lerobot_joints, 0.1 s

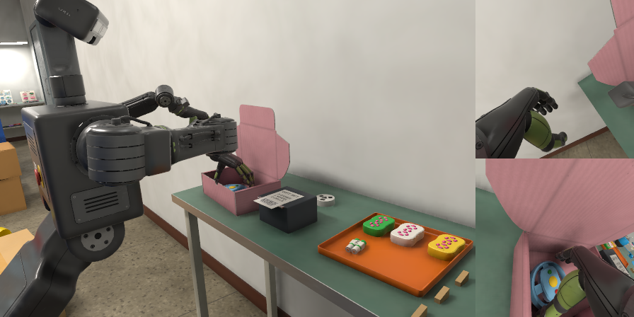R joints 83 -20 -96 56 54 -102 117, 504 133 33, 0 0 -100, 74 -67 0, 96, tips 15 -15 121, 21 106 124, 4 109 124, -12 110 120, -28 104 102. L joints 65 71 -51 107 59 -68 37, 541 373 166, 18 1 -98, -98 -6 -18, 50, tips 15 -15 124, 21 -79 125, 4 -80 125, -12 -80 122, -27 -82 109. Torso joints 320. Base. Camera -125 -833 435, 54 80 -26, 81 -58 -8
{"right_j1.pos": 83.4, "right_j2.pos": -20.4, "right_j3.pos": -95.6, "right_j4.pos": 55.9, "right_j5.pos": 54.0, "right_j6.pos": -101.5, "right_j7.pos": 117.2, "right_grip.pos": 100, "right_thumb_x.pos": 15.2, "right_thumb_y.pos": -15.2, "right_thumb_z.pos": 121.4, "right_index_x.pos": 21.1, "right_index_y.pos": 106.1, "right_index_z.pos": 124.0, "right_middle_x.pos": 3.6, "right_middle_y.pos": 109.2, "right_middle_z.pos": 124.0, "right_ring_x.pos": -12.4, "right_ring_y.pos": 110.0, "right_ring_z.pos": 120.0, "right_little_x.pos": -27.5, "right_little_y.pos": 104.4, "right_little_z.pos": 102.1, "left_j1.pos": 64.8, "left_j2.pos": 70.6, "left_j3.pos": -50.9, "left_j4.pos": 106.8, "left_j5.pos": 58.6, "left_j6.pos": -68.0, "left_j7.pos": 37.4, "left_grip.pos": 52, "left_thumb_x.pos": 15.0, "left_thumb_y.pos": -14.7, "left_thumb_z.pos": 124.2, "left_index_x.pos": 21.0, "left_index_y.pos": -78.9, "left_index_z.pos": 125.4, "left_middle_x.pos": 4.1, "left_middle_y.pos": -79.9, "left_middle_z.pos": 124.9, "left_ring_x.pos": -12.4, "left_ring_y.pos": -80.2, "left_ring_z.pos": 121.6, "left_little_x.pos": -27.3, "left_little_y.pos": -81.9, "left_little_z.pos": 109.2, "t1.pos": 319.5, "forward.pos": 0.0, "left.pos": 0.0, "turn_left.pos": 0.0}

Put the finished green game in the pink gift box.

{"right_j1.pos": 87.1, "right_j2.pos": -19.7, "right_j3.pos": -92.1, "right_j4.pos": 57.6, "right_j5.pos": 55.4, "right_j6.pos": -105.0, "right_j7.pos": 115.6, "right_grip.pos": 100, "right_thumb_x.pos": 15.9, "right_thumb_y.pos": -15.4, "right_thumb_z.pos": 121.3, "right_index_x.pos": 21.4, "right_index_y.pos": 110.7, "right_index_z.pos": 121.8, "right_middle_x.pos": 3.6, "right_middle_y.pos": 109.1, "right_middle_z.pos": 124.1, "right_ring_x.pos": -12.3, "right_ring_y.pos": 110.2, "right_ring_z.pos": 120.0, "right_little_x.pos": -27.5, "right_little_y.pos": 105.4, "right_little_z.pos": 101.1, "left_j1.pos": 64.8, "left_j2.pos": 70.7, "left_j3.pos": -50.9, "left_j4.pos": 106.8, "left_j5.pos": 58.6, "left_j6.pos": -68.0, "left_j7.pos": 37.4, "left_grip.pos": 52, "left_thumb_x.pos": 15.2, "left_thumb_y.pos": -14.7, "left_thumb_z.pos": 124.1, "left_index_x.pos": 21.0, "left_index_y.pos": -78.8, "left_index_z.pos": 125.1, "left_middle_x.pos": 4.1, "left_middle_y.pos": -79.7, "left_middle_z.pos": 124.8, "left_ring_x.pos": -12.5, "left_ring_y.pos": -80.2, "left_ring_z.pos": 121.6, "left_little_x.pos": -27.1, "left_little_y.pos": -82.4, "left_little_z.pos": 109.1, "t1.pos": 319.6, "forward.pos": 0.0, "left.pos": 0.0, "turn_left.pos": 0.0}
